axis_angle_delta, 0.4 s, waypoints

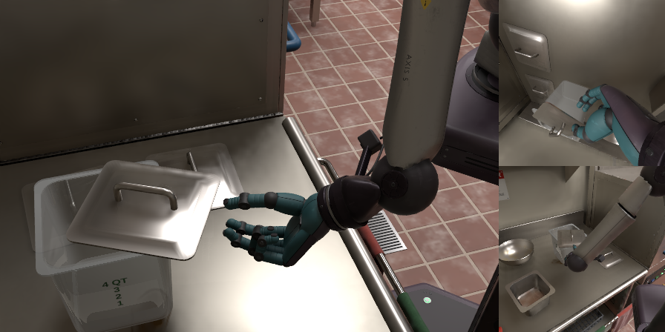R 322 456 184, 95 32 -1, -1 0 -100, 34, tips 15 23 124, 24 71 125, 6 72 125, -10 40 66, -21 40 59. Camera 37 931 784, 36 -65 -68, -87 -48 0

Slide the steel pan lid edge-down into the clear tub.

position: 0.9 0.2 -0.1; rotation: 0.37 -0.61 -0.70 0.4; gripper: 2.5; thumb: 0.0 0.5 0.0; index: 0.0 -0.5 0.0; middle: 0.0 -0.5 0.0; ring: 0.0 0.0 0.0; little: 0.0 0.0 0.0
